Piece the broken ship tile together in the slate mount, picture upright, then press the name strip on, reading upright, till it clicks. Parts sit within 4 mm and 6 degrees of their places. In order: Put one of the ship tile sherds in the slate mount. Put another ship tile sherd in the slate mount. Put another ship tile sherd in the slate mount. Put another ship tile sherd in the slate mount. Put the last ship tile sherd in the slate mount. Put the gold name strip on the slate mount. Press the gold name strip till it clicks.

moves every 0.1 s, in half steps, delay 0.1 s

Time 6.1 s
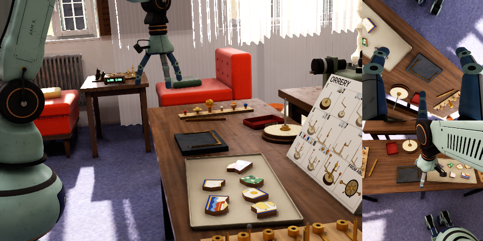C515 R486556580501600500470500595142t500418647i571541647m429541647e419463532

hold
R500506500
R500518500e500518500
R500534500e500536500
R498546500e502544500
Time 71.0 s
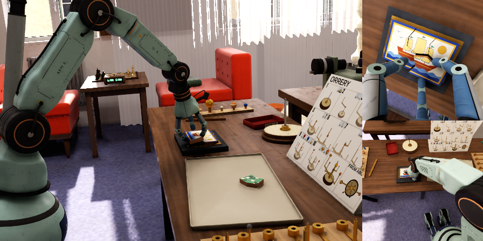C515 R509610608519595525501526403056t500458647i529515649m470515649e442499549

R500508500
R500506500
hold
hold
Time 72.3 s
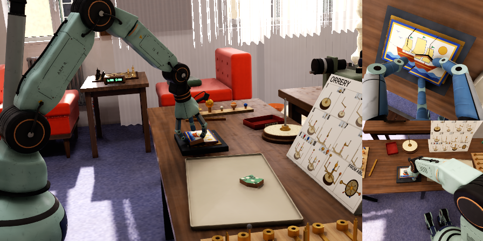C515 R509610608519595525501526403056t500458647i529515649m470515649e442499549

R500486500
R500486500
hold
hold
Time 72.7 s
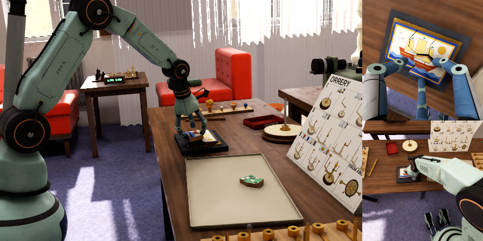C515 R509607608519595525501526403056t500458647i529515649m470515649e441498548

hold
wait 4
R500502498498498500500
R500504498496498502500
R500508498
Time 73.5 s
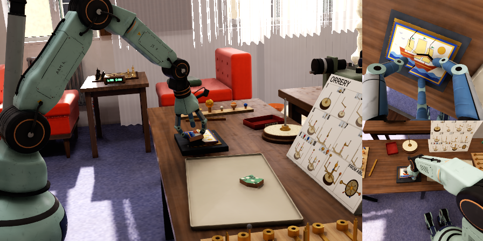C515 R509608608519595524502524403056t500458647i529515649m470515649e441498548

R500510498
R500510500
R500508500
R498506502
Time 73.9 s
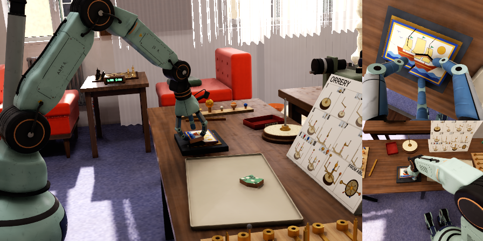C515 R509610608519595524502524403056t500458647i529515649m470515649e442499549

R496502504
R498504504
R500506500
R500508500
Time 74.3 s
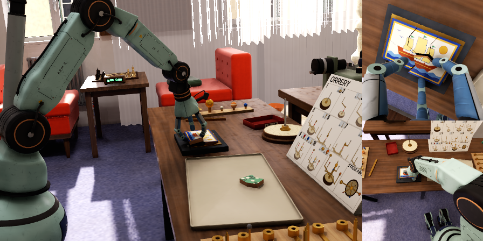C515 R509611608519595524502524403056t500458647i529515648m470515649e442500549

R500506500
hold
R502502500
hold
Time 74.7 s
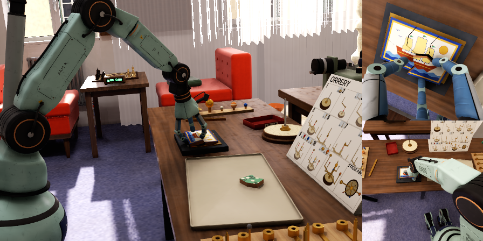C515 R509612608519595524502524403056t500458647i529515648m470514649e443500550

hold
hold
R502496500
R502490500
R500488500
